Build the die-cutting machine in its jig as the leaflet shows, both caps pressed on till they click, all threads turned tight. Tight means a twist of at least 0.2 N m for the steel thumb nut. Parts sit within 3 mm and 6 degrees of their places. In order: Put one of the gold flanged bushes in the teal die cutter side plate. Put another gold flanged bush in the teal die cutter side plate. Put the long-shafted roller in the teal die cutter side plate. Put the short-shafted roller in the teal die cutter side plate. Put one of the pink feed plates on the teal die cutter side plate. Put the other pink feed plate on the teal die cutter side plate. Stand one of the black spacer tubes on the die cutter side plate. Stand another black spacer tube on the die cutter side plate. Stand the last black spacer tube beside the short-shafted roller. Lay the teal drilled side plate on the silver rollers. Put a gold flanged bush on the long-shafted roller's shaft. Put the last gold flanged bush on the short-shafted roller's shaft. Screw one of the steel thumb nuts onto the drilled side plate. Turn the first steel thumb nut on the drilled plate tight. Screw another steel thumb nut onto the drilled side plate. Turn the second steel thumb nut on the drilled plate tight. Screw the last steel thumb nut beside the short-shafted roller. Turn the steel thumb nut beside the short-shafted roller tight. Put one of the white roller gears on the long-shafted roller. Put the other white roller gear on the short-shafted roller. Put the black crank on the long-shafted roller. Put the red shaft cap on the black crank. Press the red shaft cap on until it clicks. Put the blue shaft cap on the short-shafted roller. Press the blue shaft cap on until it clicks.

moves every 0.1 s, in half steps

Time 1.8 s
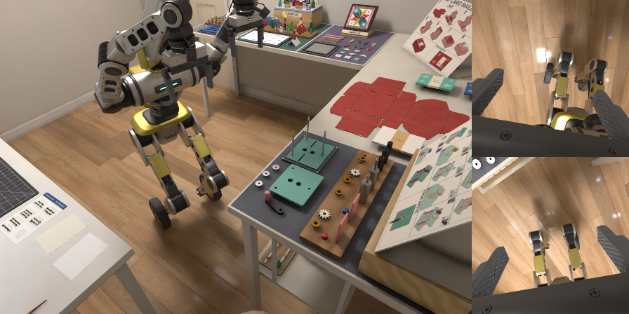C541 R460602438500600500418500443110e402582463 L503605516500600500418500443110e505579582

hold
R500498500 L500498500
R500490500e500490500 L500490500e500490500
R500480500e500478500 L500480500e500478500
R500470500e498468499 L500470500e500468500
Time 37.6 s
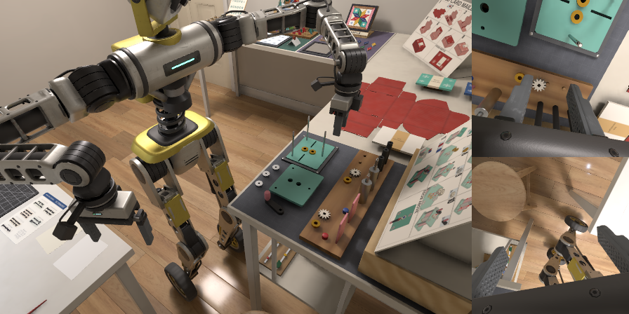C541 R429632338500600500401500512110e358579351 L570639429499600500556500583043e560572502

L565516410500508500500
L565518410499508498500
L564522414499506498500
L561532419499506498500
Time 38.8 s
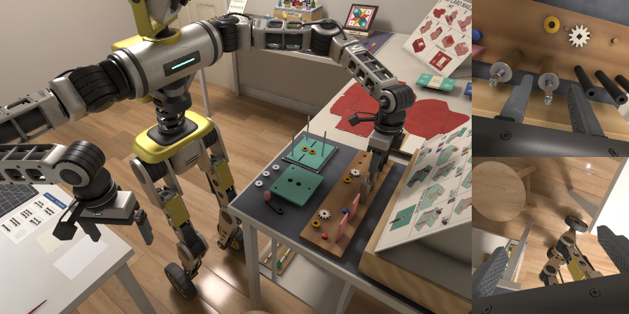C541 R429632338500600500401500512110e358579351 L588653403500600500562500579043e560580467

L499532496
L499530498
L498528501498500501500
L500524500
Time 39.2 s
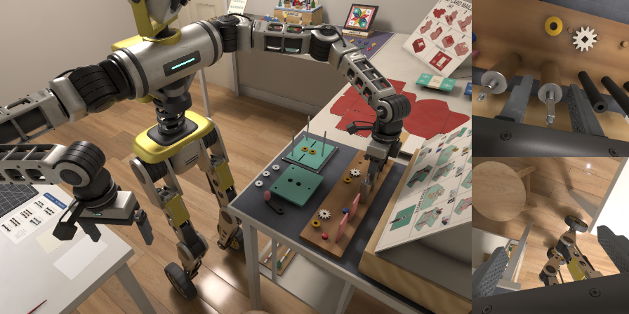C541 R429632338500600500401500512110e358579351 L588659403500600500562500579043e559583466

hold
L499504498
hold
hold
L501500502500500500460
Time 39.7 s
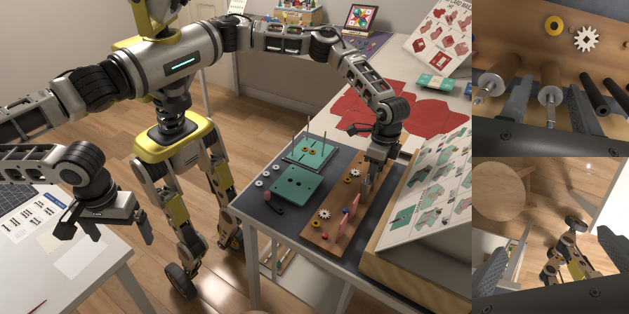C541 R429632338500600500401500512110e358579351 L588660402500600500562500579043e559584465

L500500500500500500460
L500500500500500500460
L500500500500500500490
L500500500500500500490
L500500500500500500490
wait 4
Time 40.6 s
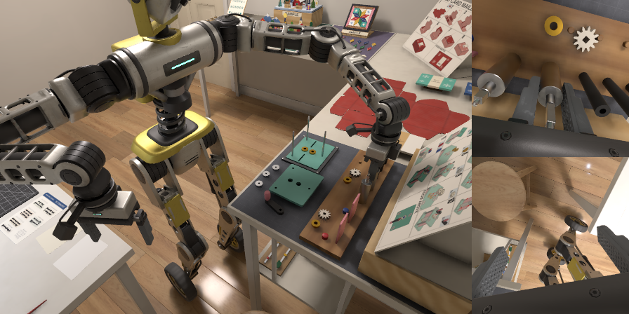C541 R429632338500600500401500512110e358579351 L588660403500600500562500579027e559584465

L500480500
L500456500
L500426500
Re498500501 L497406503e505450517
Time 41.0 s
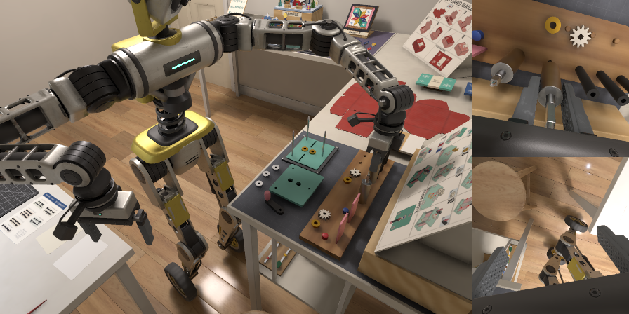C541 R429632338500600500401500512110e358579351 L588649403500600500562500579027e560580467

L486400518e507442533
L471408537
L455432562
L443456578
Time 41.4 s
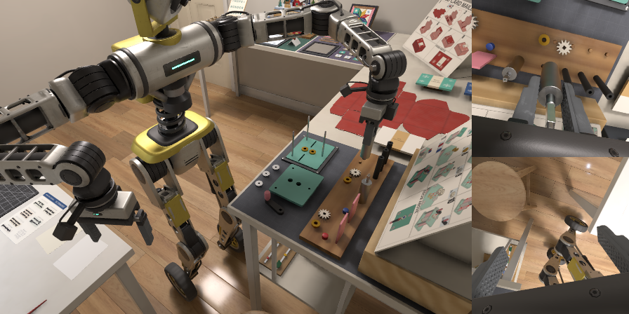C541 R429632338500600500401500512110e358579351 L581633412500600500562500579027e561570479

L436470584
L434472584
L434472586
L434472586
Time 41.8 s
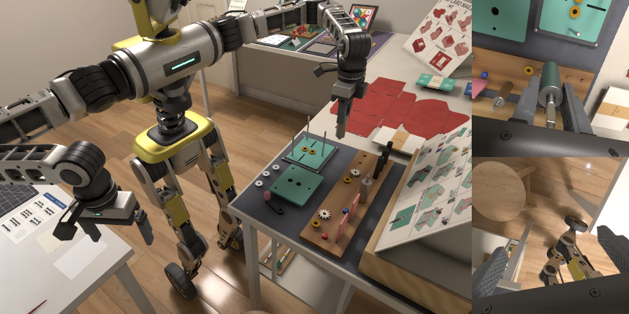C541 R429632338500600500401500512110e358579351 L567627431500600499562500579027e560568500

L434474586
L434480586
L438500583
L442528576
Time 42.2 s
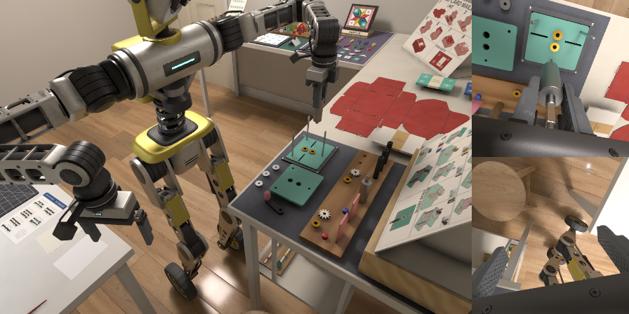C541 R429632338500600500401500512110e358579351 L553625449500600499562500579027e553572519

L458564553
L479592529
L492604510
L497602503e509510489
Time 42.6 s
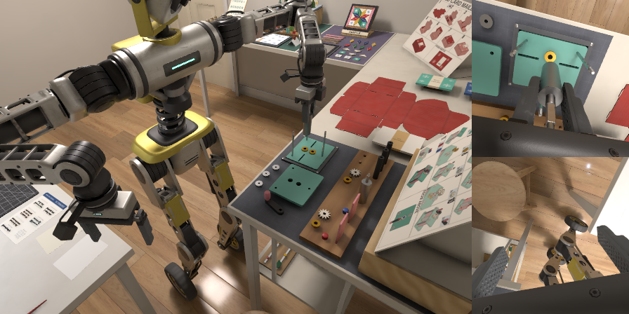C541 R429632338500600500401500512110e358579351 L549645455500600500562500579027e549577526

L498580501e514506482
L500554500e510504485
L502524499
L500504500
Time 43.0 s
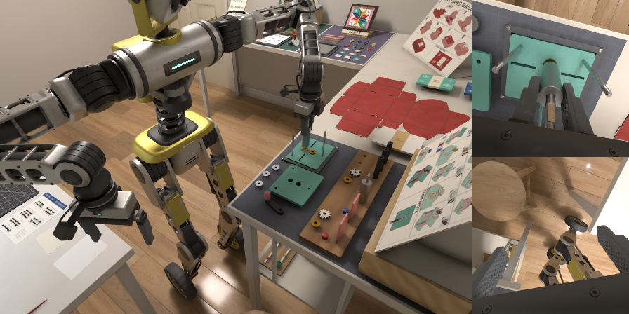C541 R429632338500600500401500512110e358579351 L549656455500600500562500579027e551578523

hold
hold
L505500503491500506500
L508504506483500513500
L506504507
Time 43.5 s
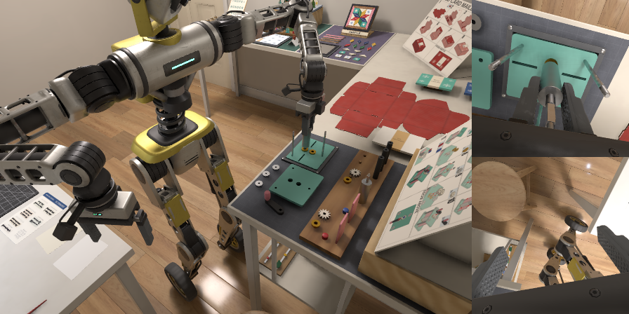C541 R429632338500600500401500512110e358579351 L550656455495600494562508578027e548578527

L501502504497500503500
L500500500
L501500502
L499500498505500495500
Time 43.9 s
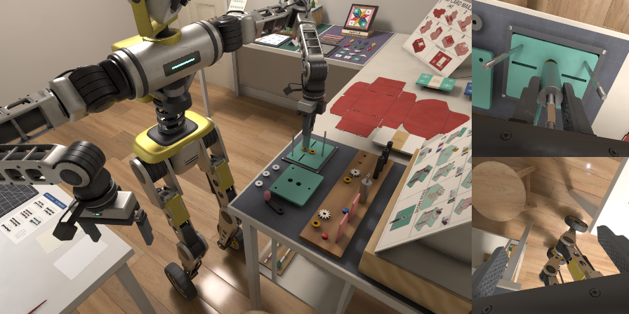C541 R429632338500600500401500512110e358579351 L550657456494599492561510578027e548579528

L496500493510500491500
L494500491512500491500
L495500495509500494500
L498502499
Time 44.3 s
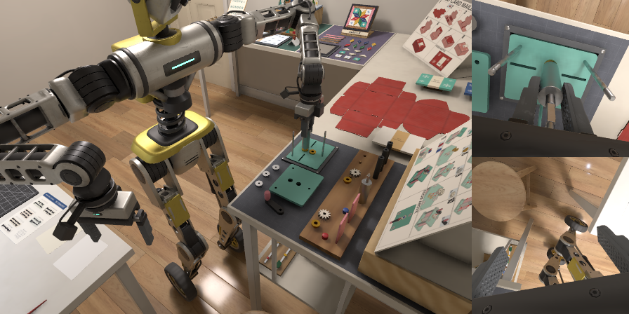C541 R429632338500600500401500512110e358579351 L549658455500600499562501579027e551578523

L499506498
L499508498
L500506500
L500502500
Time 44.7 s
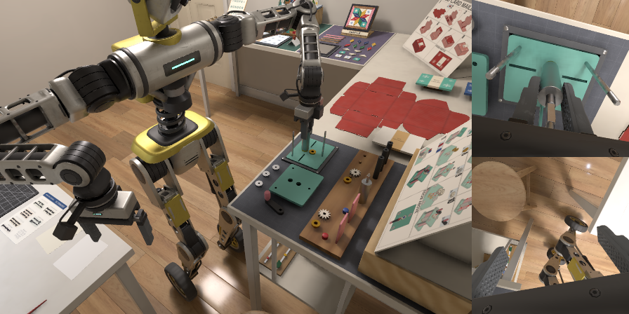C541 R429632338500600500401500512110e358579351 L549659454500600499562501579027e552579522

L500500500
hold
hold
L498500501502500499517
hold
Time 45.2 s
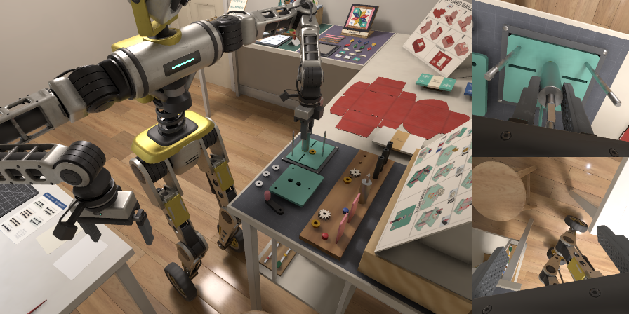C541 R429632338500600500401500512110e358579351 L549660454500600500562500579035e552579522

hold
hold
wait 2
L500486500
L500460500
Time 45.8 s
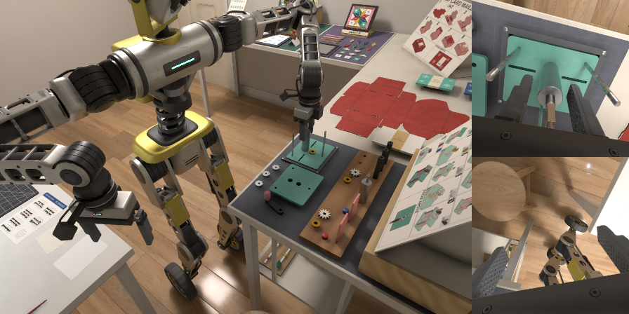C541 R429632338500600500401500512110e358579351 L549659455500600500562500579044e552579522

L502432499
L501408498
L511410478500504500500
L527436447500508500500
